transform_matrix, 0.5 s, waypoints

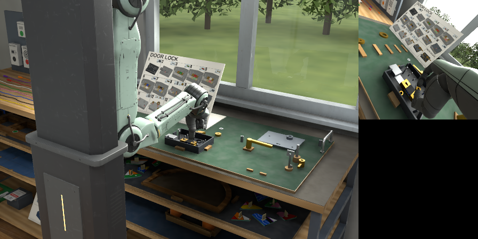R 513 31 56, 7 5 -100, 92 38 8, 2, tips 23 40 128, 25 69 131, 8 54 76, -13 52 67. Base. Camera -800 -758 735, 78 51 -37, 55 -83 1
matrix: -0.383 0.921 0.066 0.513 0.923 0.380 0.054 0.031 0.025 0.082 -0.996 0.056; gripper: 0.002; thumb: 0.023 0.040 0.128; index: 0.025 0.069 0.131; middle: 0.008 0.054 0.076; ring: -0.013 0.052 0.067
base: 0.000 0.000 0.000

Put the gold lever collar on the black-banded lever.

matrix: -0.381 0.922 0.066 0.513 0.924 0.379 0.048 0.026 0.019 0.079 -0.997 0.043; gripper: 0.000; thumb: 0.023 0.049 0.124; index: 0.026 0.059 0.125; ring: -0.013 0.051 0.068
